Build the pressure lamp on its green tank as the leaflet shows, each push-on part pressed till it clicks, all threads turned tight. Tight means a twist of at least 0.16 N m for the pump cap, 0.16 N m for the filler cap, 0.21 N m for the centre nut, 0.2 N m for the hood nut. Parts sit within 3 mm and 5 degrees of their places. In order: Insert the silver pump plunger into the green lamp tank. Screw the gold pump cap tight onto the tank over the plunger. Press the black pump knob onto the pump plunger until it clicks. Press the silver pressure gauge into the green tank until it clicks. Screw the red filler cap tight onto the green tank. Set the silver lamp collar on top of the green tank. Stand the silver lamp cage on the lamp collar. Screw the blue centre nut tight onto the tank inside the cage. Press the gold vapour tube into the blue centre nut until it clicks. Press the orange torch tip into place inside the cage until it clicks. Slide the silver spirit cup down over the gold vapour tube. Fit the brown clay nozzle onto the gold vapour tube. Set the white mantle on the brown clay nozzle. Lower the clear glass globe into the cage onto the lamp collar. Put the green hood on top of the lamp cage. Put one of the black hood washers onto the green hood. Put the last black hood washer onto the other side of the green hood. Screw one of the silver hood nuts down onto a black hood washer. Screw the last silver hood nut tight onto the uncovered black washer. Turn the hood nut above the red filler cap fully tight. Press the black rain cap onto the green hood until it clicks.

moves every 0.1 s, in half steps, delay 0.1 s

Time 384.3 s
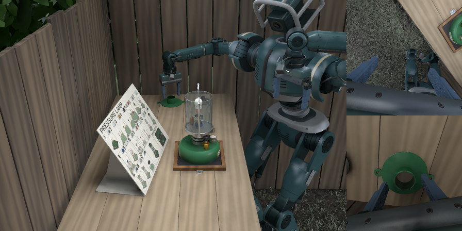C527 R490708723499600501406500466068e558651756 L593637543500600500446500584110e667589530

R500516500
hold
hold
R500498500500500500479
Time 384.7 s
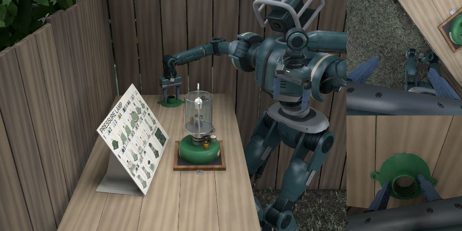C527 R490712723499600501406500466059e558651756 L593637543500600500446500584110e667589530

hold
hold
hold
hold
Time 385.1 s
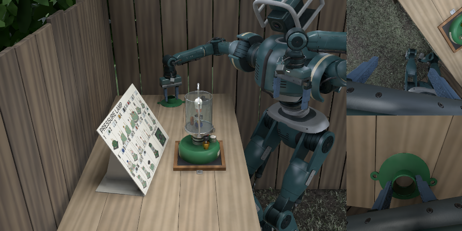C527 R490712723499600501406500466049e558651756 L593637543500600500446500584110e667589530

hold
R500468500
R501434496
R505418474500492500500e491496498
R510414450500484500500e479496494
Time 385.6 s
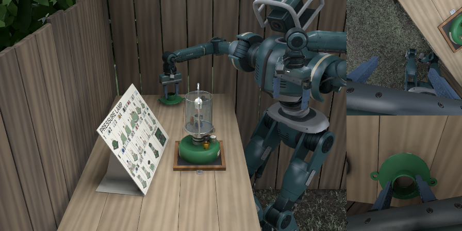C527 R490703722499600501406499466049e558650756 L593637543500600500446500584110e667589530

R513416434500478500500e469490491
R515422428500476500500e459478488
R515426424500476500500e454476485
R517428422500476500500
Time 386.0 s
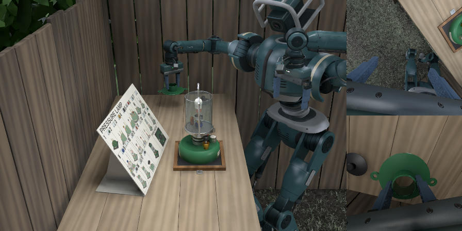C527 R493688710499600501412499453049e552648755 L593637543500600500446500584110e667589530

R515426421498476499500
R515428421498474499500
R514426423500474500500
R515426424500476500500
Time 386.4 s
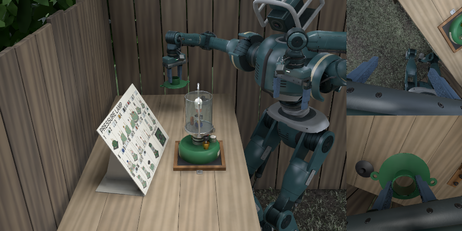C527 R497672693499600501422499437049e541640750 L593637543500600500446500584110e667589530

R517426422500476500500
R515428421498476499500
R516430419498474499500
R516434417500472500500
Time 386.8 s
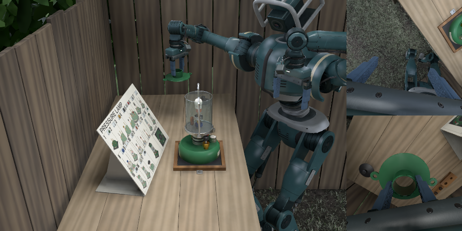C527 R500656676499600501435500424049e529627741 L593637543500600500446500584110e667589530

R518442413500472500500
R518446408500472500500e466432429
R519454406500470500500
R518458403498468499500
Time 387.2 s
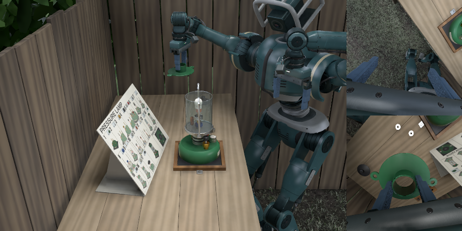C527 R505643657499600501453500412049e520613726 L593638543500600500446500584110e667589530

R521466400498468499500
R519472399499468502500
R521478397499468502500e488460407
R522484396498468499500e492466406
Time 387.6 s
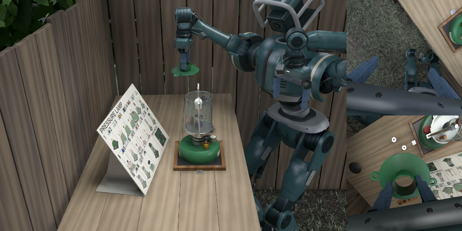C527 R509636635499600501475501403049e514602707 L593637543500600500446500584110e667589530

R522488396500466500500e494474402
R520490395499466502500e499480399
R520492395499466502500e505486401
R522492396497466500500e512490399
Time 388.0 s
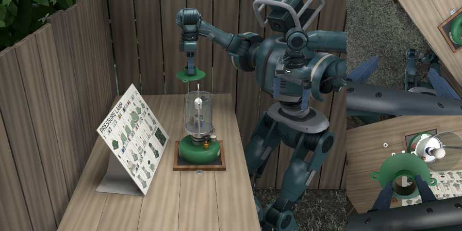C527 R514633613499600501500501400049e514596686 L593637543500600500446500584110e667589530

R521492400500468500500e517494402
R518496408500472500500e520500407
R513512437500480500500
R506526469497490500500
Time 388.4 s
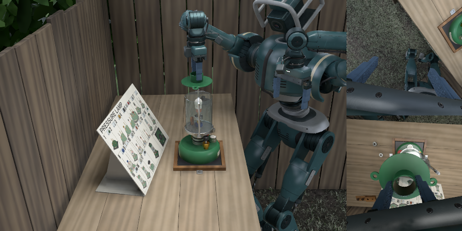C527 R519631591499600501524501403049e517595664 L593637543500600500446500584110e667589530

R499520492497496500500
hold
R502500501
hold
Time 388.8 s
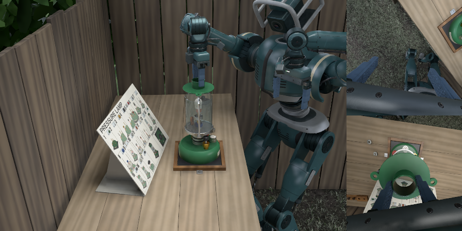C527 R520635587499600500529500404049e517597661 L593637543500600500446500584110e667589530

hold
R499502502501502498500
R500506500
R500508500
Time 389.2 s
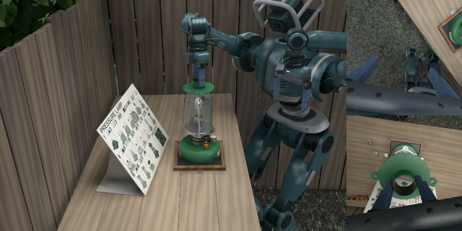C527 R520635587500600500529500404049e517597661 L593637543500600500446500584110e667589530

R500508500
R500508500
R500510500
R500510500
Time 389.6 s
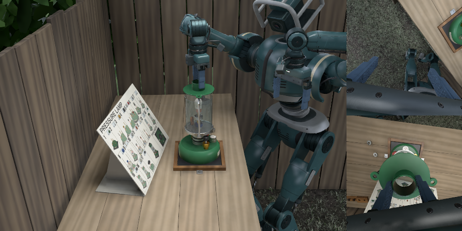C527 R520637587500600500528500404049e517598661 L593637543500600500446500584110e667589530

R500508500
hold
R500500500
hold
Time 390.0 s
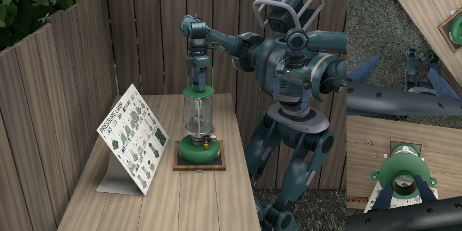C527 R520639587500600500528500404049e516598661 L593637543500600500446500584110e667589530

hold
R500512500
R500524500
R500526500
R500518500
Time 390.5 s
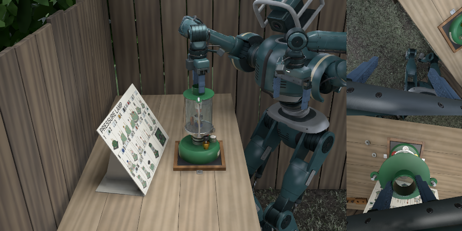C527 R520642587500600500528500404049e515599661 L593637543500600500446500584110e667589530

hold
hold
R500500500500500500510
hold
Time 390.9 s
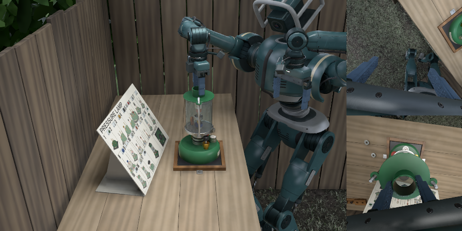C527 R520644587500600500528500404049e515600661 L593637543500600500446500584110e667589530

hold
hold
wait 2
R500468500
R499440504500502500500
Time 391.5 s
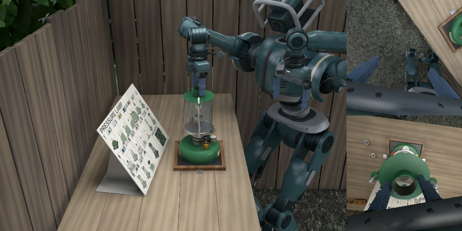C527 R520642587500600500528500404059e515600661 L593637543500600500446500584110e667589530

R489440527500512500500
R474460551500522500483e499480547
R462492569500530500500e488492569
R460520578500534500500e480508578
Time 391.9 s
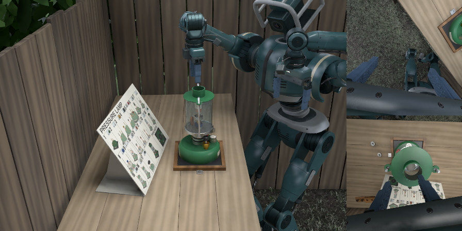C527 R516633594500600500517500401053e516596666 L593637543500600500446500584110e667589530

R458532581500536500500e481516584
R458532581500536500500
R458530581500536500500
R458532581500536500500
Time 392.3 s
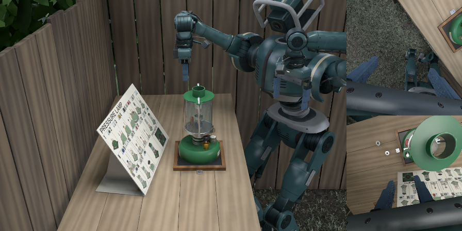C527 R507639612499600500490500400042e512599684 L593637543500600500446500584110e667589530

R456534580503536500500
R456536577501536498500
R453538575500536500500e506524568
R451540574502536501500
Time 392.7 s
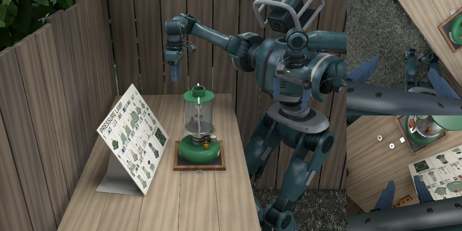C527 R497647629500600500464500407042e511605700 L593637543500600500446500584110e667589530

R448542571502536501500
R445546569500536500500
R442548566500534500500
R439552564500536500500
